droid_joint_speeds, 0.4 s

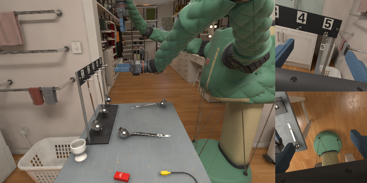R joints 107 27 -71 91 -73 115 -110, 738 -44 445, 0 0 -100, 0 -100 0, 110. L joints -46 135 35 135 -1 -77 -55, 752 229 249, 100 2 0, 2 -100 0, 102. Torso joints 547. Camera 636 1017 405, 2 -94 -35, -100 -1 -4

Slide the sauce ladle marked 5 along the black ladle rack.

[0.00, 0.00, 0.00, -0.01, 0.00, 0.00, -0.01, 0.00, 0.20, -0.14, -0.07, 0.18, 0.05, 0.02, -0.09, 0.00, 0.000]
